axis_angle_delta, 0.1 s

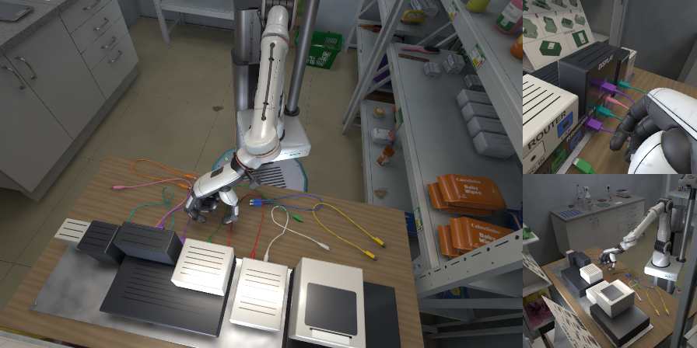R 531 -298 82, 42 -12 -90, -26 -96 0, 26, tips 23 30 159, 24 94 156, 9 62 105, -14 57 94, -30 55 84. Base. Camera 866 -269 810, -54 18 -82, 23 97 5

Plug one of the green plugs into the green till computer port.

position: 0.0 0.0 -0.2; rotation: -0.76 -0.65 0.00 0.5; gripper: 1.6; thumb: 0.1 1.1 -0.5; index: 0.1 -0.3 0.0; middle: 0.0 0.0 0.0; ring: 0.0 0.0 0.0; little: 0.0 0.0 0.0
base: 0.0 0.0 0.0
